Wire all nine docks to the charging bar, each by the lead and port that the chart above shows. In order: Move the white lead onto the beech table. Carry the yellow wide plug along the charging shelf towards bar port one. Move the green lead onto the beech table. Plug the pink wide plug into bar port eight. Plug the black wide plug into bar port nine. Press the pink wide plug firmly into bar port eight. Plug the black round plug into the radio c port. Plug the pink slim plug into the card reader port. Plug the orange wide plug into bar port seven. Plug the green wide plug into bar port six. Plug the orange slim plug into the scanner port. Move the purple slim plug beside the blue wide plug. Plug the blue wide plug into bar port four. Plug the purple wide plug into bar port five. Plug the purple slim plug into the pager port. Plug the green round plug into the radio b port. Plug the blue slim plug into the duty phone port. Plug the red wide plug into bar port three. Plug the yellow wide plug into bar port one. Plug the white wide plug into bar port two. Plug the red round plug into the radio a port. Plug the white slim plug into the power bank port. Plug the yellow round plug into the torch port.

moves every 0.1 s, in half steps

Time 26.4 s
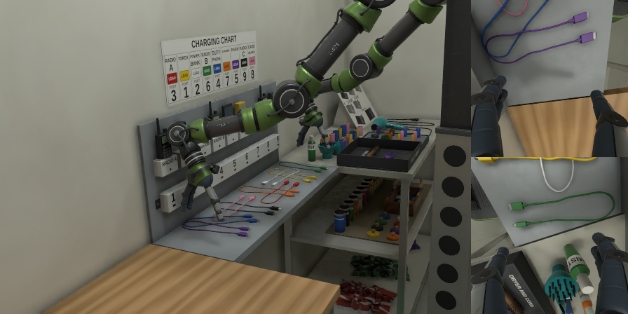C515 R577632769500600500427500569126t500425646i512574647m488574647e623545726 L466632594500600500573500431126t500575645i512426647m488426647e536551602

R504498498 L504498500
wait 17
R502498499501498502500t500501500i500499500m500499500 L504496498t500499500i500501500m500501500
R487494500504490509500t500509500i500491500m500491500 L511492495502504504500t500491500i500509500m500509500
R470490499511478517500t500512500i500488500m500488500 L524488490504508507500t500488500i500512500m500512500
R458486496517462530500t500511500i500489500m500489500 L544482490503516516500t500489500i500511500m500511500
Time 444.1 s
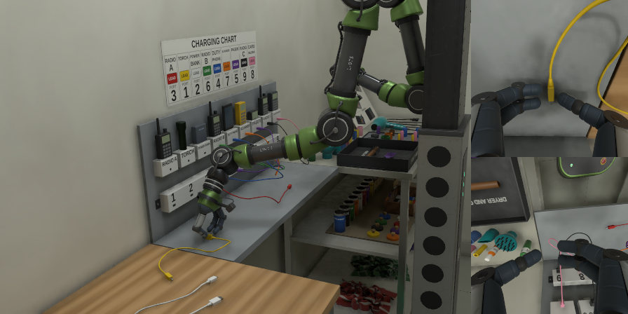C515 R596601745480597511451500413021t500481630i512519630m488518630e656568663 L469652596489599506444499417020t500519629i512482630m488481631e566571591

L508512507
L508504509
L510500510
L509498512
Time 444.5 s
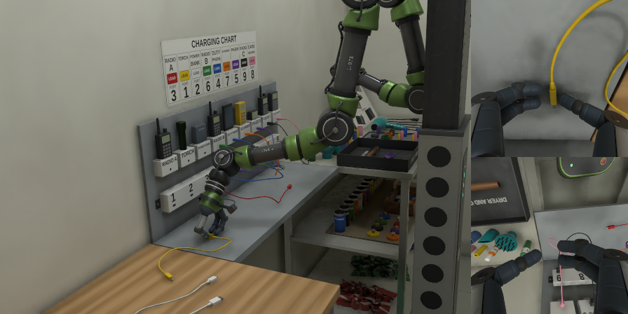C515 R596601745480597511451500413021t500481630i512519630m488518630e656568663 L470654597489599506444499417020t500519629i512482630m488481631e566571591

L509498512
L509498512
L509496512
L509496512
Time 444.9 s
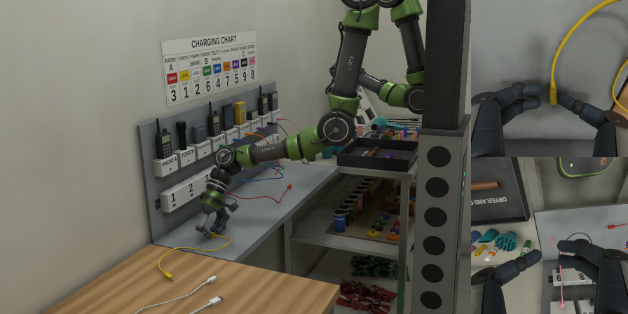C515 R596601745480597511451500413021t500481630i512519630m488518630e656568663 L471654600489599506443499418020t500519629i512482630m488481631e567571591

L508496511
L508492507
L506484499503502504500
L504482491505506505500
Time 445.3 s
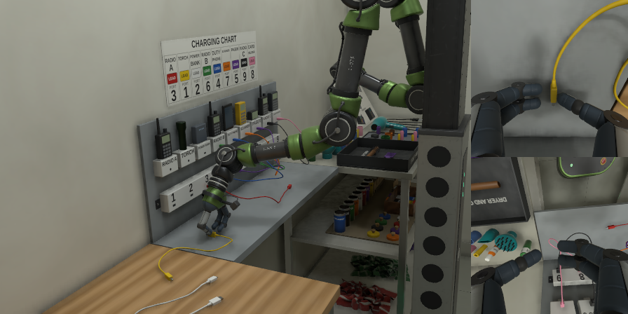C515 R596601745480597511451500413021t500481630i512519630m488518630e656568663 L472652601489599507443499418020t500519629i512482630m488481631e568571591

L503482485510508508500
L501484485510510508500
L501486485508508509500
hold
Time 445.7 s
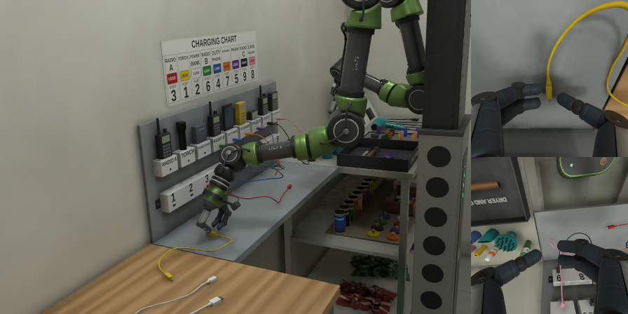C515 R596601745480597511451500413021t500481630i512519630m488518630e656568663 L472650598485598513439501421020t500519629i512482630m488481631e573572589

L503496495503502504500
hold
hold
hold
L502500502504496501500
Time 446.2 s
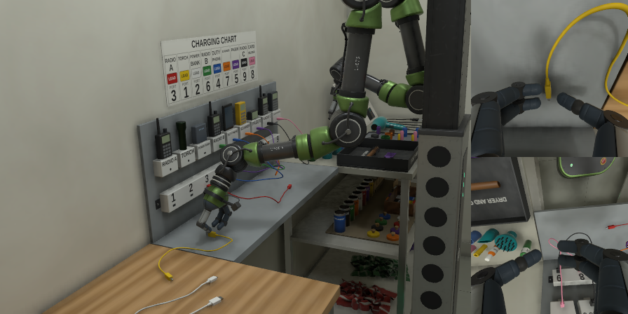C515 R596601745480597511451500413021t500481630i512519630m488518630e656568663 L472650598484598514438501421020t500519629i512482630m488481631e574572589

L505502503511492502500
L507504505515490503500
L507506505515490503500
L505514503511494504500
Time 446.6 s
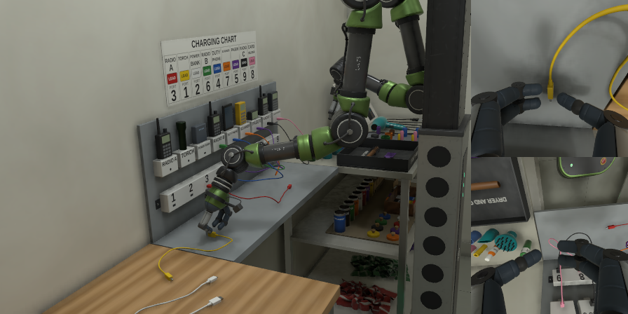C515 R596601745480597511451500413021t500481630i512519630m488518630e656568663 L473650599482596520442506418020t500519629i512482630m488481631e575572589

L504524501
L504528499
L502524500
hold
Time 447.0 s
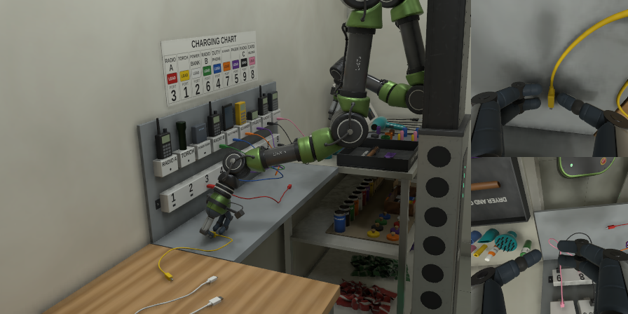C515 R596601745480597511451500413021t500481630i512519630m488518630e656568663 L473655599480596522443507418020t500519629i512482630m488481631e575572589

L502506500
Lt500501501
Li500499501
Lt500502501
Lt500497501i500503501m500504500
Lt500496501i500504501m500505500
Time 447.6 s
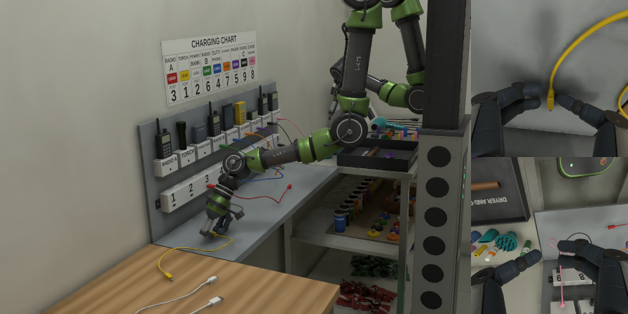C515 R596601745480597511451500413021t500481630i512519630m488518630e656568663 L473655599480596521443507418020t500519629i512482630m488481631e574572589

Li500505500m500505500
Lt500496500i500505500m500505500
Lt500495500i500505500m500505500
Li500504501m500505500
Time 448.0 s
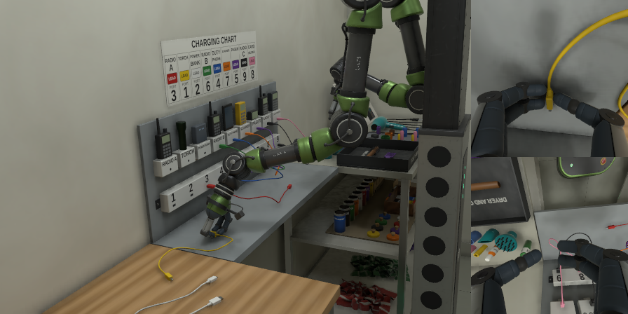C515 R596601745480597511451500413021t500481630i512519630m488518630e656568663 L473655599480596521443507418009t500514629i512487630m488487631e574572589

Lt500496501i500504501m500505500
Lt500499499i500501500m500502499
Lt500492495i500506497m500506496
Lt500487492i500509495m500510494
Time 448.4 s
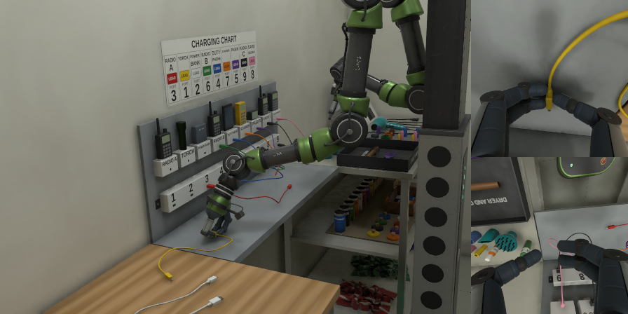C515 R596601745480597511451500413021t500481630i512519630m488518630e656568663 L473655599480596522443507418004t500511629i512490630m488490631e574572589

Lt500486491i500510495m500511494
Lt500488492
hold
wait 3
R502498500 L502494498
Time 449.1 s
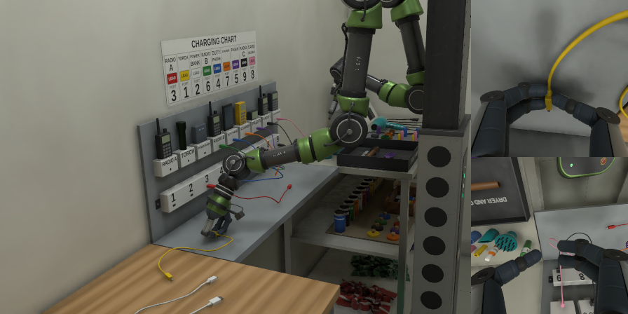C515 R596601745480597511451500413021t500481630i512519630m488518630e656568663 L473655599480596522443507418002t500509628i512490629m488490630e574572589

R505496503 L504486497
R508492507 L506466499t500490493i500509496m500510495
R510488510 L510448500t500492495i500507497m500508496
R512484516 L518422500
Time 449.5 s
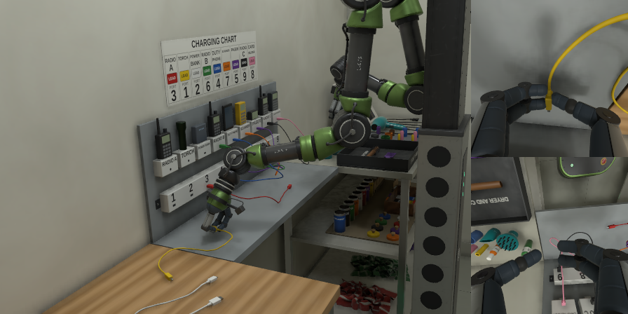C515 R597599746480597511451500413021t500481630i512519630m488518630e655568663 L474649599480596522443507418003t500510628i512490630m488490631e576572588

R514480519 L527404501500502500500
R517478523 L533392501500506500500t500491495
R517476525 L536390505500510500500t500490494i500508496m500509495
R517474525 L538388506500514500500t500489492i500509495m500510494
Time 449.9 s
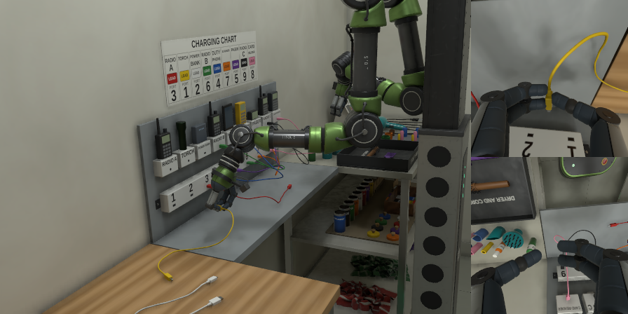C515 R599596750480597511451500413021t500481630i512519630m488518630e652569663 L478634599481596522441506419003t500510628i512490630m488490630e584573587

R520472526 L540388508500516498500t500488492i500510495m500511494
R520472526 L543388509500516498500
R520472528 L545390511502518498500
R520474526 L546392513502516500500
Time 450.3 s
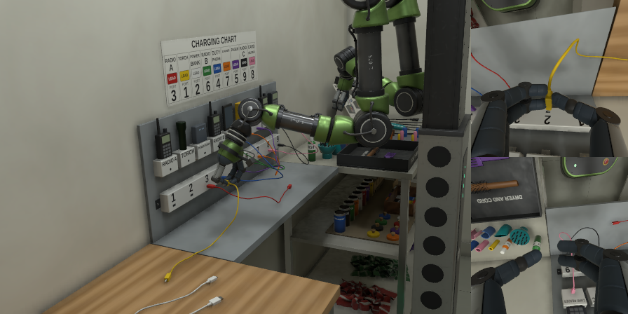C515 R602591755480597511451500413021t500481630i512519630m488518630e647570666 L486612601483596524433507426002t500510628i512490630m488490630e590572586

R518474527 L548392514502516500500
R517476523 L546394517500512500500
R515478523 L546398517
R514482519 L542412516500504498500
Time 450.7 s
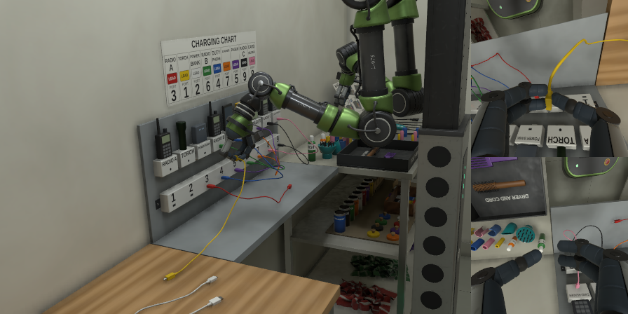C515 R605587760480597511451500413021t500481630i512519630m488518630e644571669 L494594604485596525428506431002t500510628i512490630m488490630e593572585

R512484516 L536426515
R510488510 L525446513
R506490507 L518462508
L511478504t500491495i500507497m500508496
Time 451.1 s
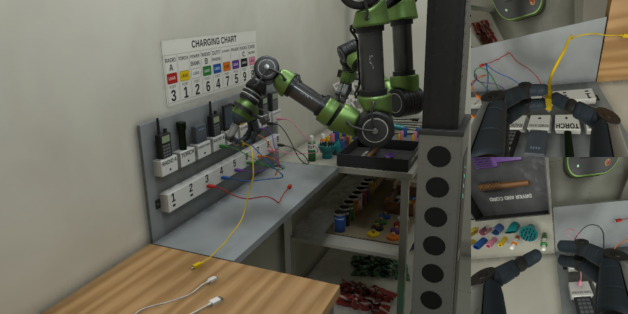C515 R606585761480597511451500413021t500481630i512519630m488518630e642572671 L498586607485596525428507431002t500510628i512490630m488490630e592572585

L506490501t500492495
hold
hold
hold
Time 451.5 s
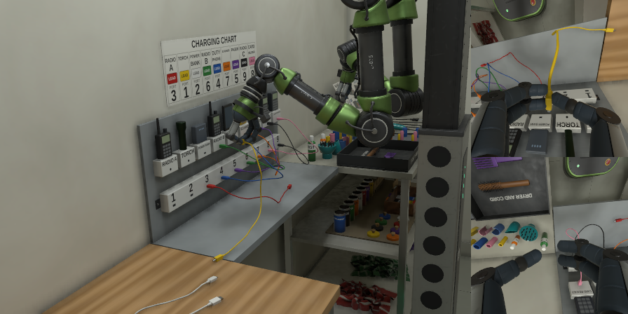C515 R606585762480597511451500413021t500481630i512519630m488518630e642572672 L498585607486596525428507431003t500510628i512490630m488490630e592572585

hold
hold
hold
hold
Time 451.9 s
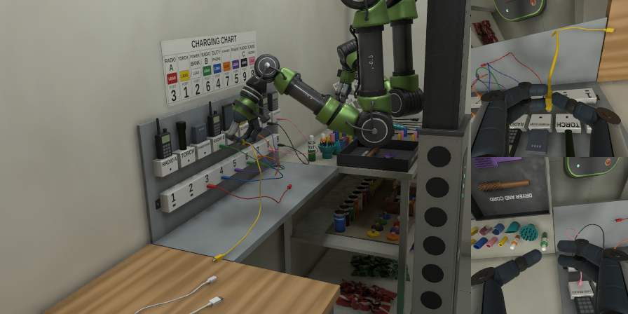C515 R606585762480597511451500413021t500481630i512519630m488518630e642572672 L498585607486596525428507431003t500510628i512490630m488490630e592572585

hold
hold
hold
hold
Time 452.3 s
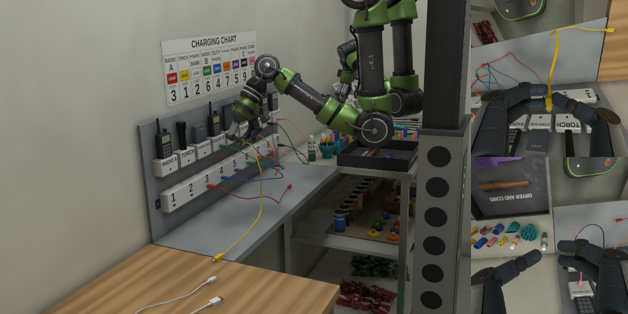C515 R606585762480597511451500413021t500481630i512519630m488518630e642572672 L498585607486596525428507431003t500510628i512490630m488490630e592572585

hold
B501502500
B503513500
B506528500
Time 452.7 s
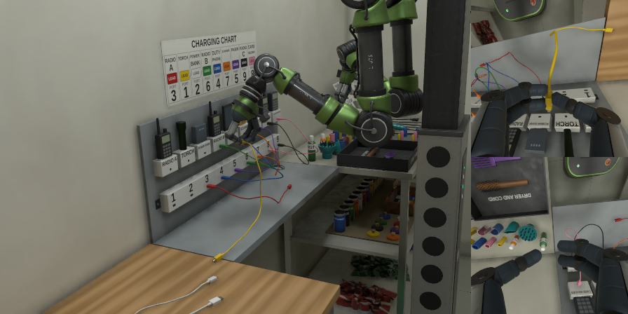C515 R606585761480597511451500413021t500481630i512519630m488518630e640572670 L498584606485596525428507431003t500510628i512490630m488490630e590572584

R496496493 B509543500
B511551500
B511555500
B510552500
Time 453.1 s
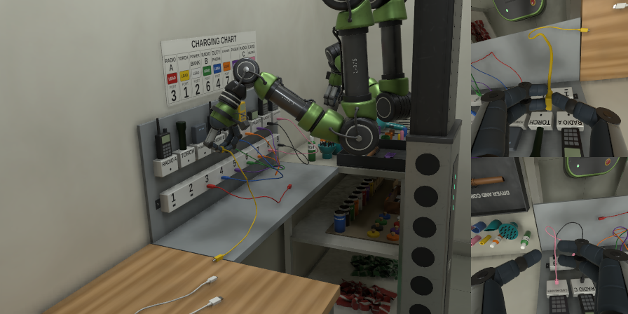C515 R589585742481597512451501413021t500481630i512519630m488518630e628571655 L481585587486596525428508431003t500510628i512490630m488490630e577572569

B508543500
B506529500
B503513500
hold
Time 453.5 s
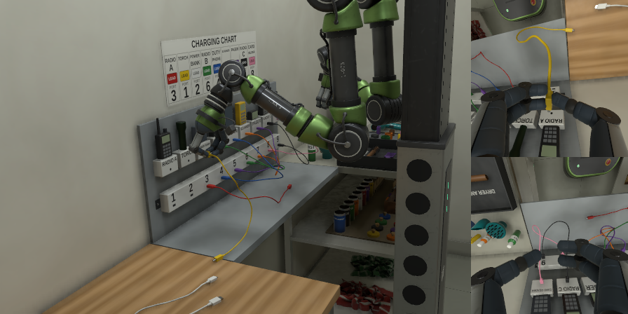C515 R582585734481597512451501413021t500481630i512519630m488518630e618572645 L474585579486596525428508431003t500510628i512490630m488490630e569572558

hold
hold
hold
hold
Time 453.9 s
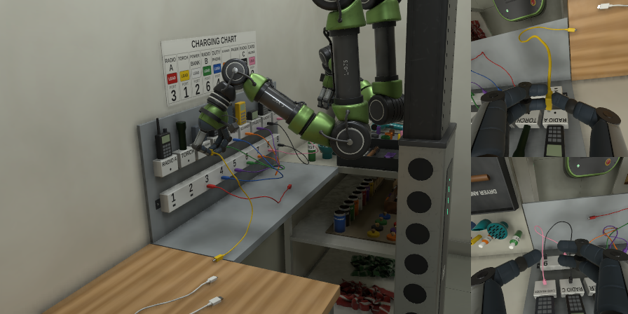C515 R584585736480597511451500413021t500481630i512519630m488518630e619572645 L476584581485596525428507431003t500510628i512490630m488490630e569572558

hold
hold
hold
hold
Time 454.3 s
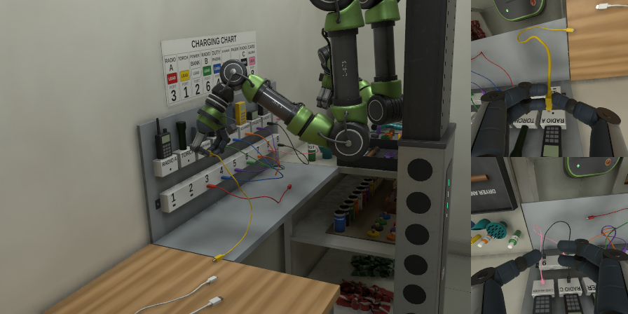C515 R583585735480597511451500413021t500481630i512519630m488518630e619572645 L475585580486596525428507431003t500510628i512490630m488490630e569572558

hold
hold
hold
R502502498 L502502498
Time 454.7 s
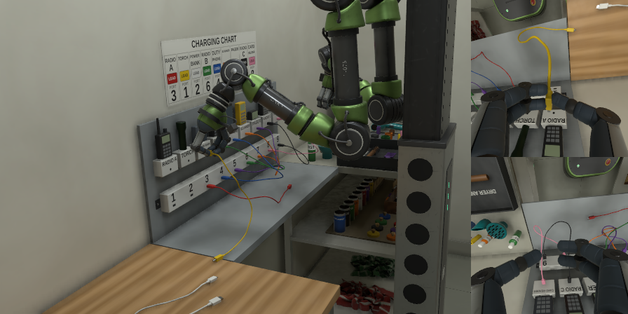C515 R583585735480597511451500413021t500481630i512519630m488518630e619572645 L475585580486596525428507431003t500510628i512490630m488490630e569572558

R502510498e500512500 L502512498e500512500
R502526500e500528500 L502526500e500528500
R502544500e500544500 L502544500e500544500
R502558500e501550496 L502556500e504550499
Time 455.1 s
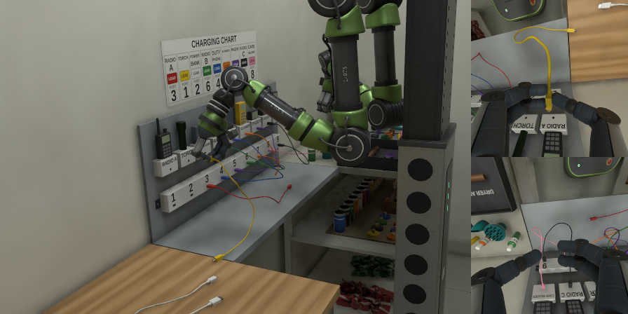C515 R583589735480597511451500413021t500481630i512519630m488518630e619575645 L475589580486596525428507431003t500510628i512490630m488490630e569576558

R502564498e503552493 L502562500e506552499
R502560498e503552495 L502560498e504552499
R502554498e500552500 L502554498e502552500
R502548500e500552502 L502550498e500552500
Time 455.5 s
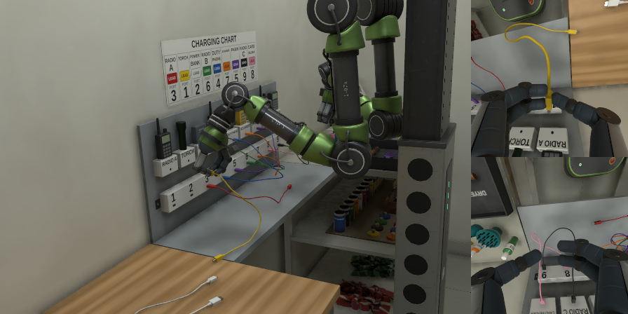C515 R583600735480597511451500413021t500481630i512519630m488518630e619584644 L475599580486596525428507431003t500510628i512490630m488490630e570585558

R502550500e500552500 L502550500e500552500
R502552500e500552500 L502552500e500552500
R502550500e500552500 L502550500e500552500
R502550498e500552500 L502550498e500552500
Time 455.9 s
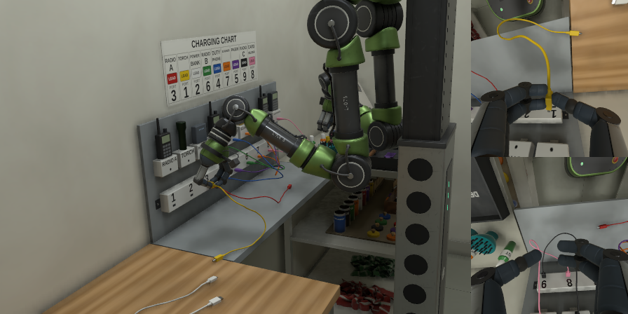C515 R583610735480597511451500413021t500481630i512519630m488518630e619593644 L475609580486596525428507431003t500510628i512490630m488490630e570593558

R502546498e498552502 L502546498e498552500
R502538498e497554507 L502536498e492554502
Re497538507 L502522500e492536502
R502508500 L502508500
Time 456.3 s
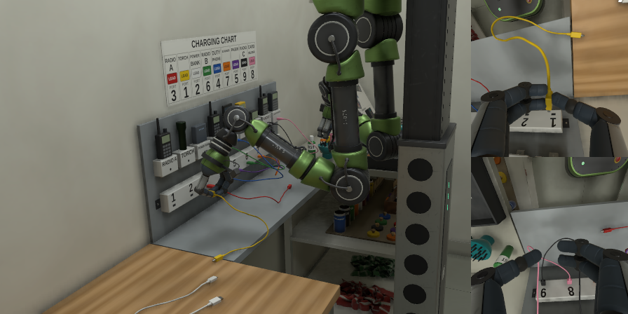C515 R583615735480597511451500413021t500481630i512519630m488518630e619602645 L475615580486596525428507431003t500510628i512490630m488490630e569602558

hold
hold
hold
L495504505504500497500
L488508513509498494500
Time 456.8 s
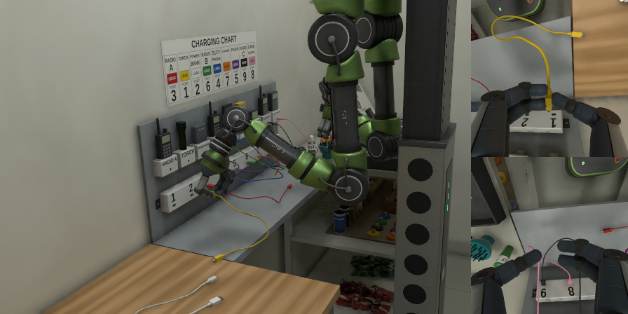C515 R583616735480597511451500413021t500481630i512519630m488518630e619602645 L475615581486596526428508431003t500510628i512490630m488490630e568603558

L480514521523496485500
L476520523536496476500
L474522524552494465500
L472524524564492456500t500491495
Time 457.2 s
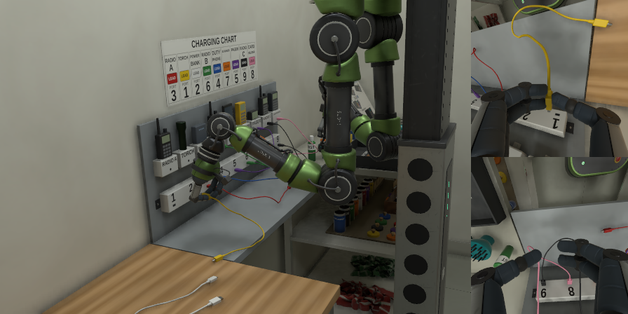C515 R583616735480597511451500413021t500481630i512519630m488518630e619602645 L471619585500589546433534434003t500510628i512490630m488490630e561603561

L474522522571490450500
L476522521573490450500t500490493i500508495m500509495
L478520521573490450500t500488492i500509495m500510494
L480520521573490450500i500510495m500511494
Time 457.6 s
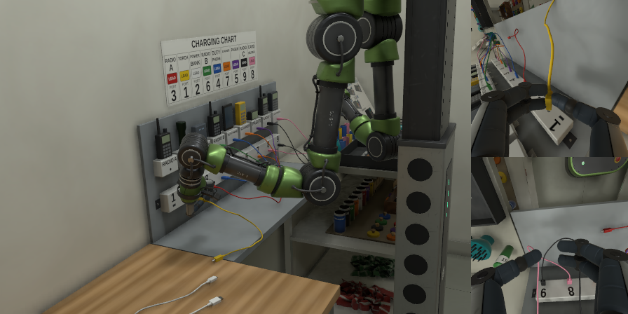C515 R583616735480597511451500413021t500481630i512519630m488518630e619602645 L467622590517563576451572451003t500510628i512490630m488490630e548602560

L478522523573490450500
L479524525574490452500
L476526530574490452500
L474526534568490455500
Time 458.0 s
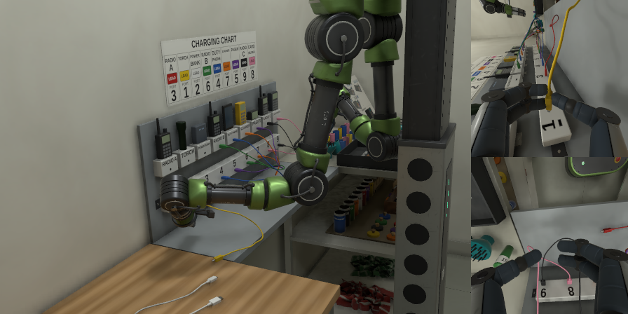C515 R583616735480597511451500413021t500481630i512519630m488518630e619602645 L463626596524512596482598493002t500510628i512490630m488490630e539601558

L470526543553492462500
L469526547537494474500
L472520543519496486500
L478514533
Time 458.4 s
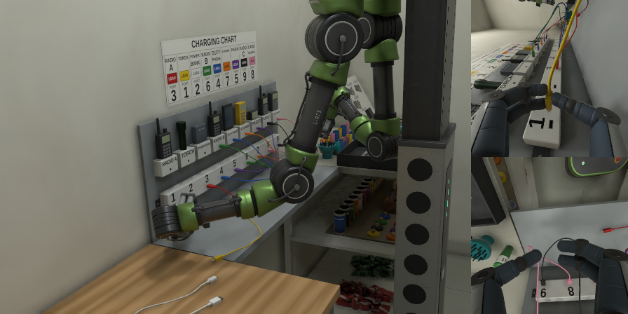C515 R583616735480597511451500413021t500481630i512519630m488518630e619602645 L458629602522487597497599514002t500510628i512490630m488490630e530598557

L488506519
Lt500491495i500507497m500508496
Lt500492495
hold
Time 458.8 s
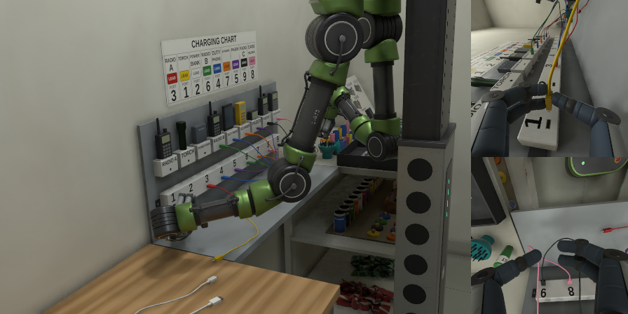C515 R583616735480597511451500413021t500481630i512519630m488518630e619602645 L456630605521487597497599514003t500510628i512490630m488490631e528598557

hold
hold
hold
L502498498
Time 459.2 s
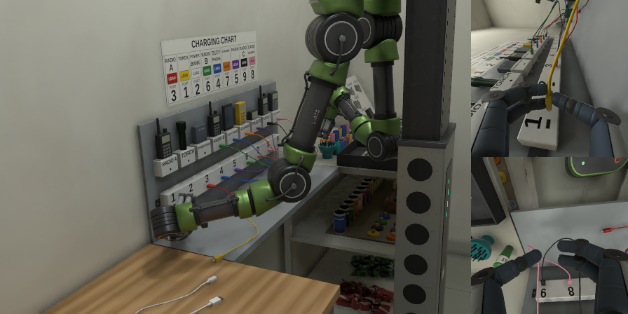C515 R583616735480597511451500413021t500481630i512519630m488518630e619602645 L456630605521487597497599514003t500510628i512490630m488490631e528598557

hold
hold
hold
hold
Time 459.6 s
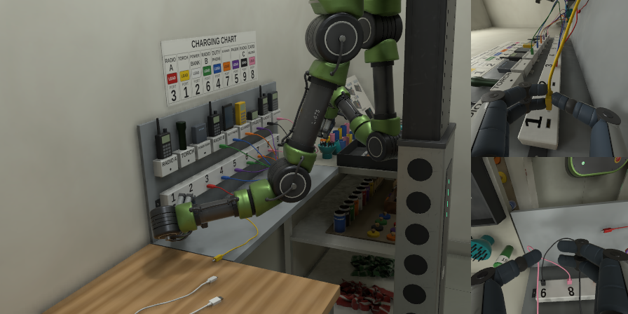C515 R583616735480597511451500413021t500481630i512519630m488518630e619602645 L456630604521487597497599514003t500510628i512490630m488490631e528598557

hold
hold
hold
hold
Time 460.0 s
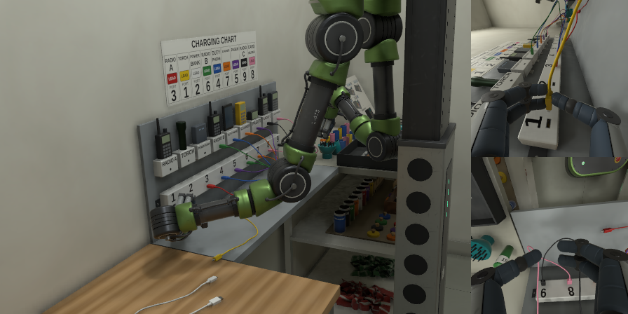C515 R583616735480597511451500413021t500481630i512519630m488518630e619602645 L456630604521487597497599514003t500510628i512490630m488490631e528598557

hold
hold
hold
hold
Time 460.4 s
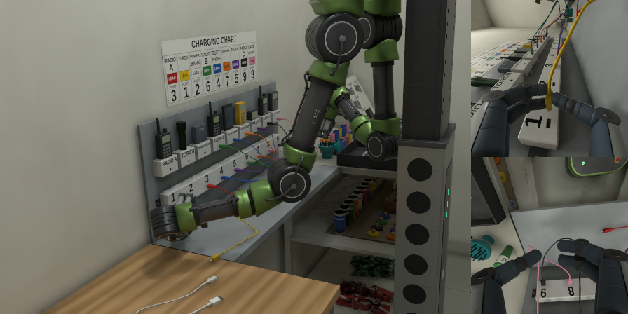C515 R583616735480597511451500413021t500481630i512519630m488518630e619602645 L456630604521487597497599514003t500510628i512490630m488490631e528598557

hold
hold
L491500496
L478500492498500502500
L469500490496498503500
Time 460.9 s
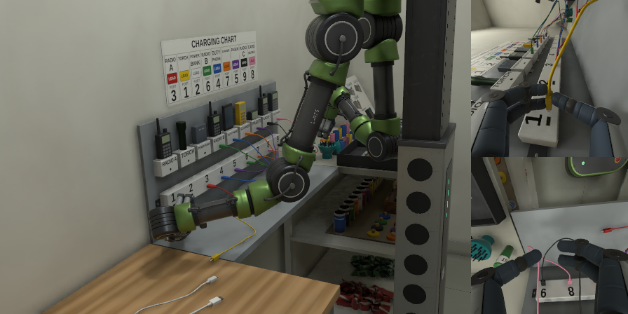C515 R583616735480597511451500413021t500481630i512519630m488518630e619602645 L455630604521487597497599514003t500510628i512490630m488490631e526597557

L472500492
L481500496
L488498501498500500500
L495498503
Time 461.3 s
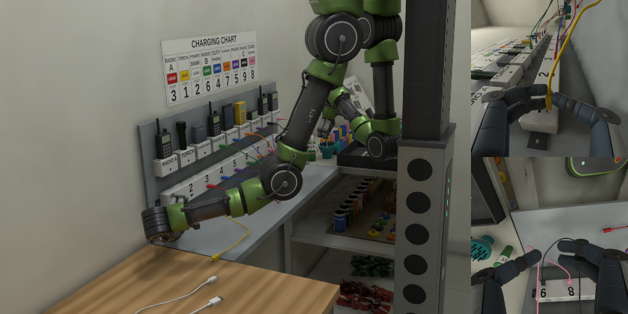C515 R583616735480597511451500413021t500481630i512519630m488518630e619602645 L451630603520489597496599512003t500510628i512490630m488490631e522596556

hold
L500498502
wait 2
L502498502
L505498503
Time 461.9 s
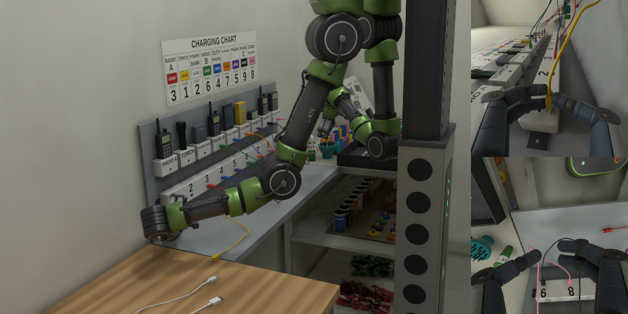C515 R583616735480597511451500413021t500481630i512519630m488518630e619602645 L450630603520489597496599512003t500510628i512490630m488490631e522595557

hold
L503498504
L500498502
L498498502
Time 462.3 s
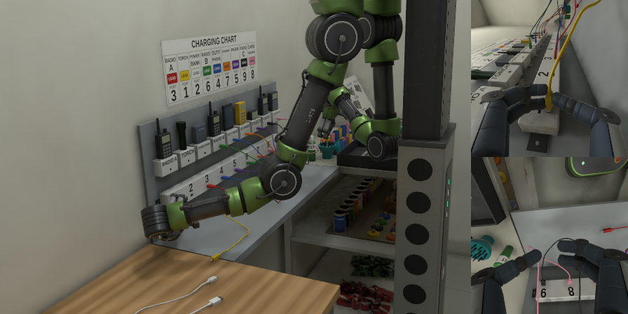C515 R583616735480597511451500413021t500481630i512519630m488518630e619602645 L450630604520489597496599512003t500510628i512490630m488490631e522595557

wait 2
Lt500490494i500508496m500509495
Lt500489493i500509495m500510495
Lt500488492i500510494m500511494
Lt500486490i500511493m500513493
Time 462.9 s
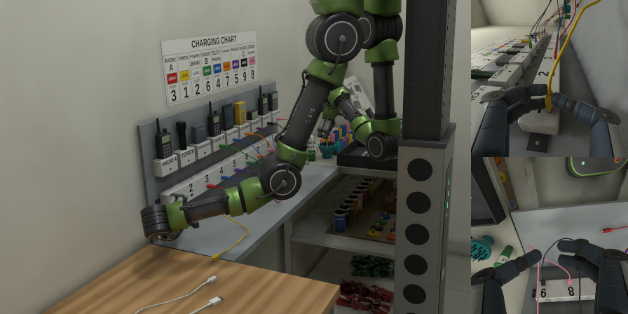C515 R583616735480597511451500413021t500481630i512519630m488518630e619602645 L450630604520489597496599512002t500510628i512490630m488490631e522595557

L500498500498500500500t500484488i500513492m500515491
L500498500496500503500
L498498502500500500500t500484488
L496498503505500497500i500514492
